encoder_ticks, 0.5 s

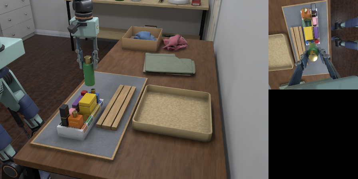R joints -34 34 -49 102 30 58 58, 513 -20 1005, 0 1 -100, -100 -10 0, 42. Torso joints 386. Camera 866 -873 1420, -16 85 -51, 98 20 2
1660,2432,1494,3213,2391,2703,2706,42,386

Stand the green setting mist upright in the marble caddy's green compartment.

1866,2503,1511,3136,2428,2723,2617,38,386
